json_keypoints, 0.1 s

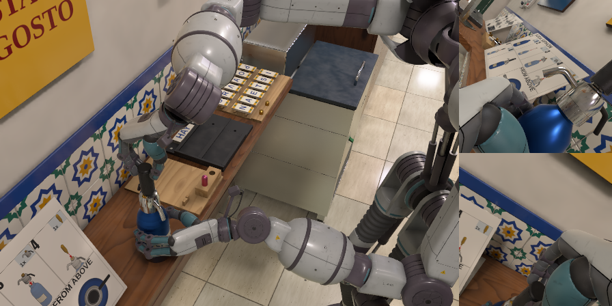R 743 76 303, 0 1 -100, 80 -60 -1, 25, tips 21 36 153, 33 80 154, 9 81 154. L 743 76 110, 75 -63 -20, -64 -77 -1, 69, tips 22 -13 153, 30 -101 155, 6 -103 155. Base. Camera 700 829 1021, -14 -73 -67, -99 16 3
{"right": {"points": [742.8, 74.9, 422.6, 725.1, 89.7, 302.8, 760.8, 63.0, 302.5], "thumb": [21.3, 35.6, 152.8], "index": [33.1, 80.2, 154.0], "middle": [8.9, 81.1, 153.6]}, "left": {"points": [653.1, 150.9, 133.9, 715.0, 41.7, 109.4, 771.9, 109.8, 110.3], "thumb": [22.0, -12.9, 153.2], "index": [29.8, -101.3, 154.9], "middle": [6.1, -102.8, 154.9]}, "base": [0.0, 0.0, 0.000]}

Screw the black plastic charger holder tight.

{"right": {"points": [742.5, 77.5, 421.6, 735.6, 89.0, 301.5, 748.1, 62.5, 301.8], "thumb": [23.3, 42.6, 151.7], "index": [32.6, 77.9, 153.4], "middle": [8.9, 79.6, 153.5]}, "left": {"points": [652.8, 151.8, 133.6, 719.4, 48.1, 109.2, 767.0, 105.1, 109.9], "thumb": [22.4, -37.7, 150.2], "index": [29.5, -85.1, 153.3], "middle": [6.1, -92.6, 153.5]}}
